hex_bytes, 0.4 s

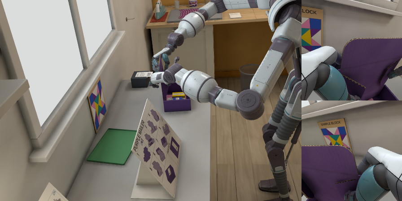R -43 947 2067, 1 73 -68, -100 -1 -2, 3, tips 21 35 153, 30 58 153, 5 57 152. L -38 952 1917, 17 74 66, 97 0 -25, 47, tips 21 -24 154, 30 -91 155, 6 -91 155. Base. Camera 1941, -6 48 87, 99 11 0

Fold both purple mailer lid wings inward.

800800800800800800FFF7EF8028008018108088008008008047FE7FD81480E7EEA678007F57F87FD843800800839801800800800
